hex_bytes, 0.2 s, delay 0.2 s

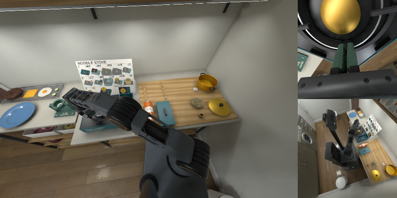R -378 597 296, 0 100 0, 80 0 -60, 5. Base. Camera 715, 0 82 57, 100 0 0

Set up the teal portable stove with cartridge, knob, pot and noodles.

8058058008007F57FFD54800800800
